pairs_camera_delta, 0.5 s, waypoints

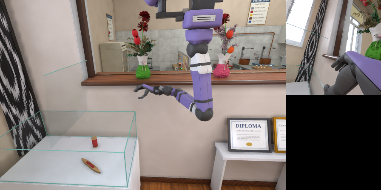R -41 -8 1190, -78 58 22, -50 -80 32, 52, tips 15 14 122, 21 82 123, 4 81 123, -12 81 119, -28 89 104. Base. Camera 1568, -3 -93 -36

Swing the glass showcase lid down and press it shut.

position x=-101 y=-65 z=-45 rotation rx=+7.7 ry=-6.8 rz=-4.3 grip=-1 thumb thumb_x=+0 thumb_y=+0 thumb_z=+0 index index_x=+0 index_y=+0 index_z=+0 middle middle_x=+0 middle_y=-1 middle_z=+0 ring ring_x=+0 ring_y=-1 ring_z=+0 little little_x=+0 little_y=-7 little_z=+3 | base forward=+0 left=+0 turn_left=+0.0
